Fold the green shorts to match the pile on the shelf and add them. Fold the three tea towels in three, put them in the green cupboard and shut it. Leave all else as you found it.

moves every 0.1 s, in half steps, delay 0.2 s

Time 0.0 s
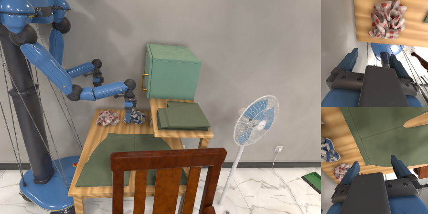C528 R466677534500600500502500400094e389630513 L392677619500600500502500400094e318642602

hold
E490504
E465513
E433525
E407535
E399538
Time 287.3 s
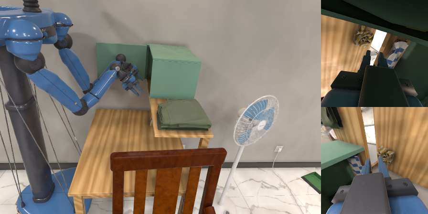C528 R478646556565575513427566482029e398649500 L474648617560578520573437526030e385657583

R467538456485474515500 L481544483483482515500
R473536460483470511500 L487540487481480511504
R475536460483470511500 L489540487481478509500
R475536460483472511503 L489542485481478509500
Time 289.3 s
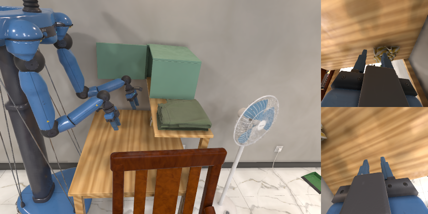C528 R450687513533594508494511401036e369663466 L473696601537593497529492595044e378660578

R484540475491468491500 L555546490492486495500
R486538477491470489500 L562540491492486495500
R489532483493474490500 L554532492494490496500
R491522489496482494500 L540522495496494496500
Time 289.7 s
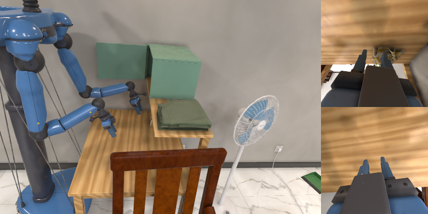C528 R447695507537592510516504401036e361663461 L483705598540592495519498598044e382659579

R496510494498492496500 L520510498
L506502500500498498500
hold
hold
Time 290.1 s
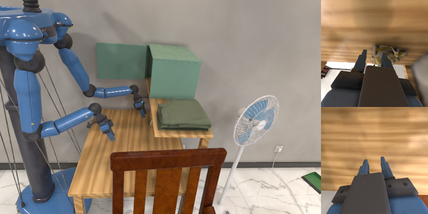C528 R445699505540591511528500404036e355662457 L490709598542591494514500599044e388656580

L504510500500498496496
L508522497499496492490
L512536493499494486500
L516544493499492482491
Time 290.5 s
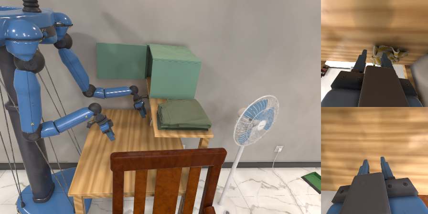C528 R445699505540591511527500404036e355662457 L491711597544590494513500599044e388656580

L517546493498492480500
L519544493499492480500
L519542493498492480500
L522536494499494482500
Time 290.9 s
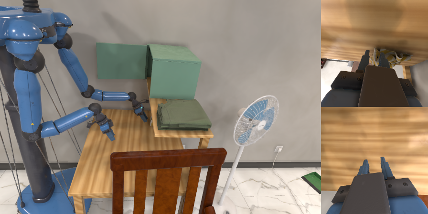C528 R445699505540591511527500404036e355662457 L494720596556583496507500600030e385657579

L520528497499498490500
L518518499500500496497
L510510499
hold
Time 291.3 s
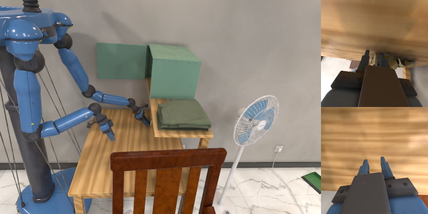C528 R445699505540591511527500404036e355662457 L499728595564577497504500600030e387657578

hold
L500498500
hold
hold
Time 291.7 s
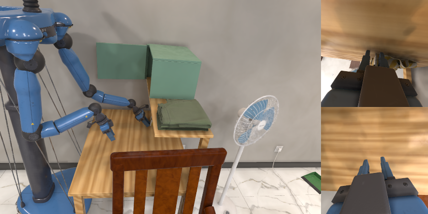C528 R445699505540591511527500404036e355662457 L500729595564577497504500600027e389656579

hold
L508502499
L516504499
L522502498
L522500498500500500487
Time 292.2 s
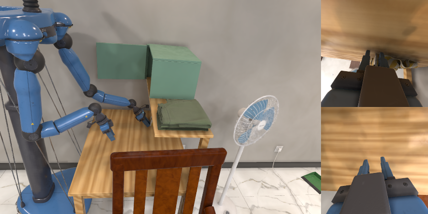C528 R445699505540591511527500404036e355662457 L501729595564577497504500600027e390656579

L520498499
L518498499500500500473
L514498499
L506500500
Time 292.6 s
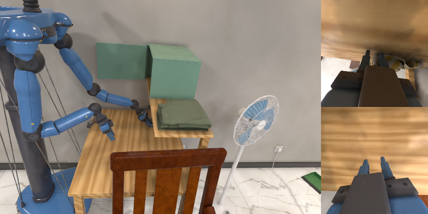C528 R445699505540591511527500404036e355662457 L506729594564577497504500600027e395653580

hold
hold
hold
L489496489500502502500
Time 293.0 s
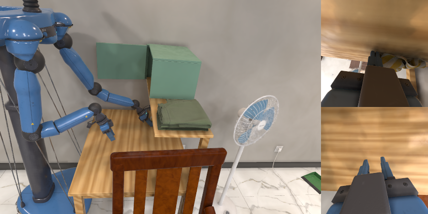C528 R445699505540591511527500404036e355662457 L507729594564577497504500600002e398652580

L478492476498504504500
L467488460494506506500
L458488449493510509500
L454490443491512511500
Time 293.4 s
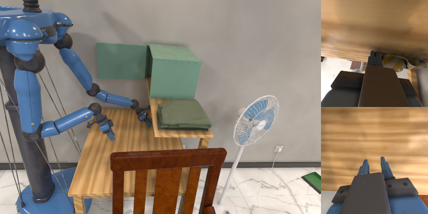C528 R445699505540591511527500404036e355662457 L503728589562579494506502600001e393655578

L456490445491510513500
L454490445491510513500
L452492445491510513500
L452494445493510513500
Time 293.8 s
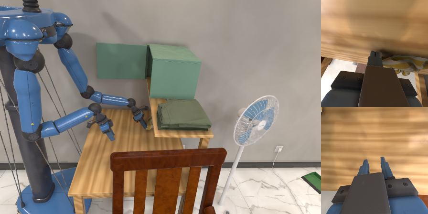C528 R445699505540591511527500404036e355662457 L494726578555583486513509599001e386658576

L452496445493512515500
L450498448491512515500
L450498448493510515500
L448498450493510515500
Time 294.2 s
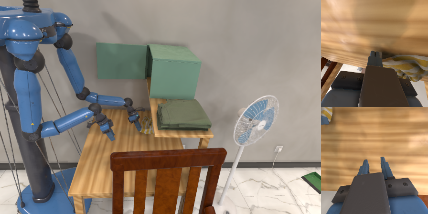C528 R445699505540591511527500404036e355662457 L483724566544587477520516597001e379660573

L448498454493510515500
L468498472
hold
hold
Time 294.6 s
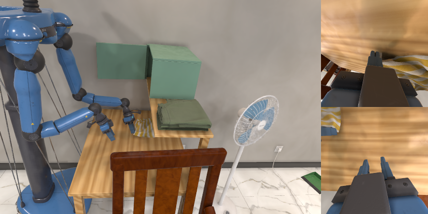C528 R445699505540591511527500404036e355662457 L472724556533589470524523594001e373661571

hold
hold
hold
R500500496500506502500 L493500490496504504500
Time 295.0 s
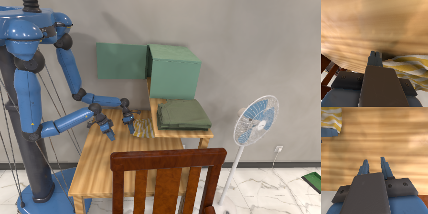C528 R445699505540591511527500404036e355662457 L471724556533589470524523594001e373661571

R501502492502516504500 L486502479495508508500
R503502490502526506500 L480504467491510511500
R503502488503532508500 L473504458489514515500
R503502486503534510500 L470506454489516517500
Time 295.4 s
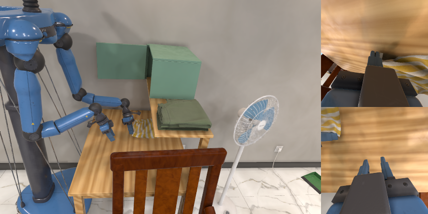C528 R446699504539591509519501402036e356662457 L469724552528590466527527593001e373661571

R503502484503536510500 L473506456489516515500
R503500486503536508500 L473508458489516515500
R503502486503536508500 L473510460491516517500
R503502486503536508500 L475510460491516517500
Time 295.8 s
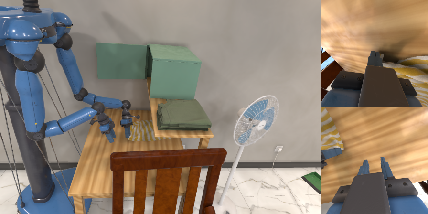C528 R446700501534594501492504400036e359663460 L463726543513589456533538586001e376661570

R501500486503536508500 L475508462491516517500
R501502486503536510500 L478508470493512513500
R501502488503532508500 L484504479497508508500
R499500492500520504500 L491502491498504506500
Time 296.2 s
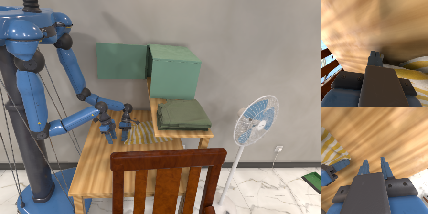C528 R447700498528596494464505407036e363663462 L458728534497587450538547579001e381659569

R500498498500506502500 L498500498498502502500
hold
hold
R502500498500504502500 L500500494500504500512
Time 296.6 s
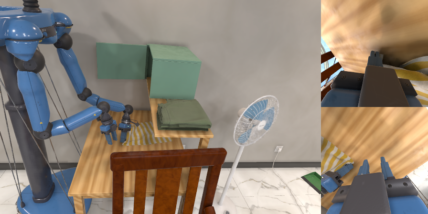C528 R447700496524597492453504412036e365663463 L456729532492586449539550578001e383659569

R502500496502510502500 L497500488502508500518
R501502492502516504500 L493498481506512502500
R501502490502520506500 L490496473510516503500
R503502490503524508500 L487496465514520503500
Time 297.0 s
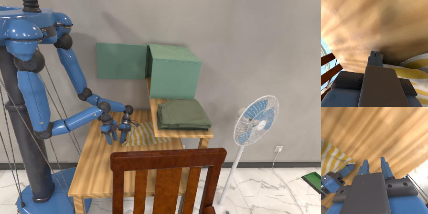C528 R447701496522597492448504415036e366663464 L456729530490586450542549577008e384658568

R503502490503524508500 L485496463518524501491
R503502490502522506500 L484488475516520497500
R501502490502522506500 L483476491512516497505
R502500494503524508500 L475462508514520495500
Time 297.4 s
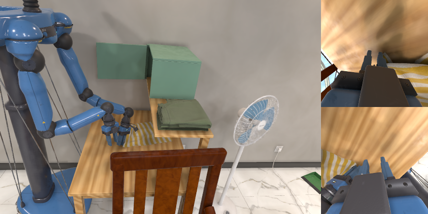C528 R448701493515598490434503425036e369663465 L453728523482591463554540574019e387657564

R504500498505524508500 L466452523516524493518
R504504500504524506500 L465448541517526491500
R504504504502522506500 L466450555517526489521
R505504510502522504500 L467454565515526489500
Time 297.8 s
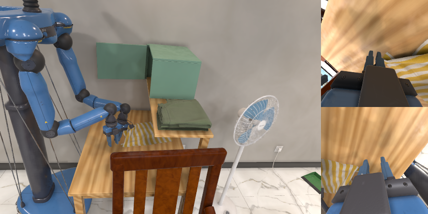C528 R449702492508599491421501439036e373663466 L447719526482596476567529568012e382659563

R505506514504524502500 L467458573515526489500
R507508518506524502500 L472468580513526489500
R508508521506522504500 L476478584509524491500
R508508523506522504500 L481490588505522492500
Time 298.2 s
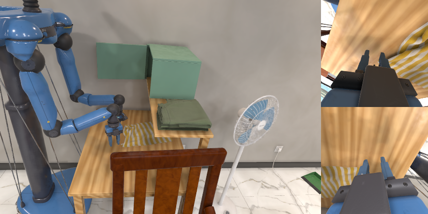C528 R450703494504600493411500454036e376662468 L440709541489599491581515556031e371661566

R508510523506522502500 L483498590505522492504
R508510523504520502500 L485500589505522492500
R508508523504520502500 L486500585505520490500
R507506519504516502500 L489500569505516492500
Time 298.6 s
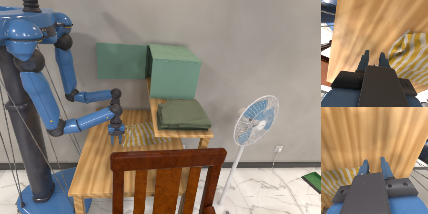C528 R452705500501600497405500470036e379662469 L435707560495600497591506542031e361663570

R505504514504512500500 L492500551504512496500
L498500526502506498500
L501500508502502498500
L500500500
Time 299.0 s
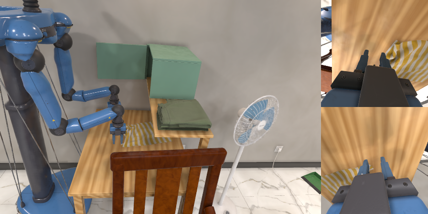C528 R453707503500600500402500481036e382661471 L433707574499600499595501531035e355663571

hold
hold
hold
R495508510500502500500 L506512502500504500500
R490520521500506500500 L512528505500512500500
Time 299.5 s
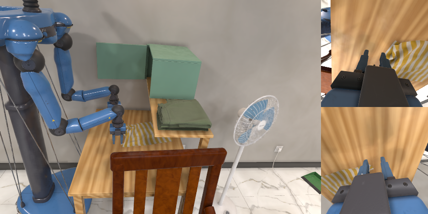C528 R453707503500600500402500481036e382661471 L433707574500600500595500531035e355663571

R482530533500510500500 L519542509500518500500
R479538542500512500500 L525554510500522500500
R479542542500512500500 L527558512500526500500
R481544538500514500500 L527554510500526500500
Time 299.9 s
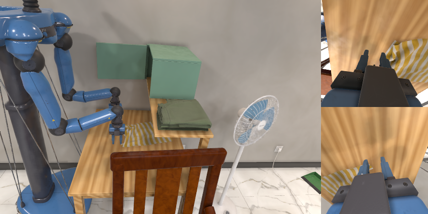C528 R450712509500600500401500486036e380661472 L437714576500600500598500521035e358663571

R486536527502512500500 L523542506500522500500
R491524519502508500500 L518528505500518498500
R495512508 L508514503
R498504502 L502504500500502500500
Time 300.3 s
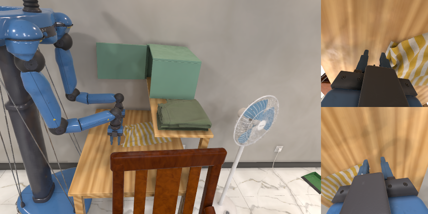C528 R447720516500600500400500495036e380661473 L442724577499600500600501504035e362663571

hold
hold
L504510500
L510522499
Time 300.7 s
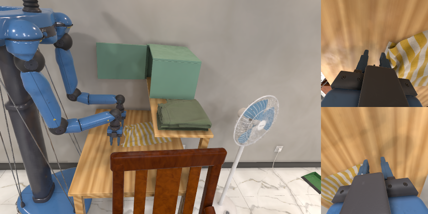C528 R446722517500600500400500496036e380661473 L443726578500600500600500500035e363663571

L516520499
L522512500
L526506502
L528502502
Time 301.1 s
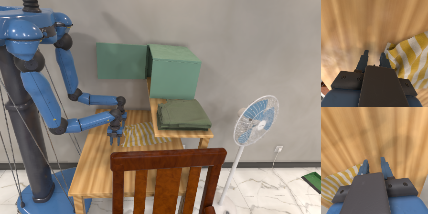C528 R446722517500600500400500496036e380661473 L445730578500600500600500500035e366662572

L528500500
L524500500
L514502499500500498500
L504506500500500496500
